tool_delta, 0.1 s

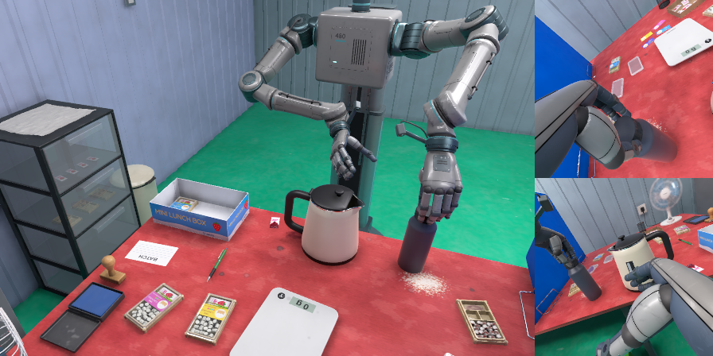R 267 545 953, 62 46 -63, -69 -5 -72, 93, tips 15 -10 122, 22 104 119, 4 105 122, -13 106 119, -28 102 98. L 340 508 675, -1 100 0, 23 0 97, 36, tips 17 -19 122, 22 -69 123, 4 -72 124, -13 -63 119, -28 -65 108. Camera 677, -1 52 85, 100 2 0

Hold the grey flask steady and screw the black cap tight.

R500500500t500500500i500500500m500500500r500500500l500500500 L500500501500500500505t501504500i500496500m500496500r500496500l500495500
